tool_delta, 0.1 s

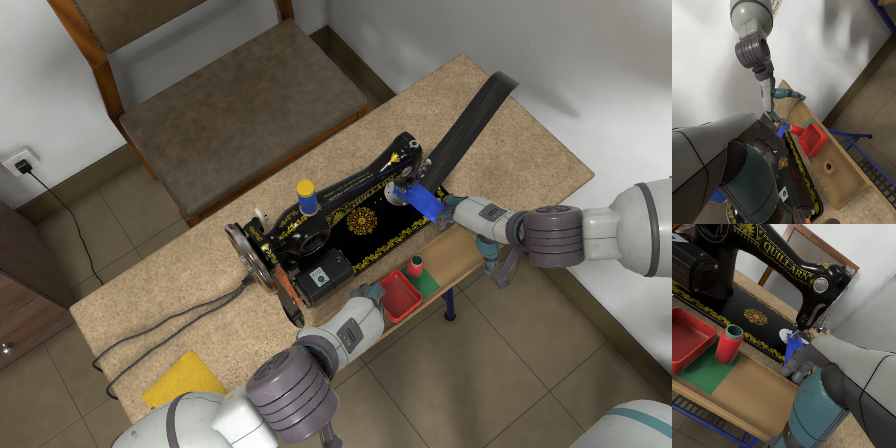R 220 1017 409, 0 100 0, -59 0 81, 101, tips 22 -2 153, 34 119 154, 9 120 154. L -30 868 219, -28 89 37, -80 0 -60, 80, tips 21 -9 154, 34 -109 155, 9 -109 154. Base. Camera 1800, -3 91 41, 100 3 0

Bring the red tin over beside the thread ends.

R496500476500500498501t500499500i500500500m500500500 L500500500500500500503t500502500i500499500m500499500 B500500500
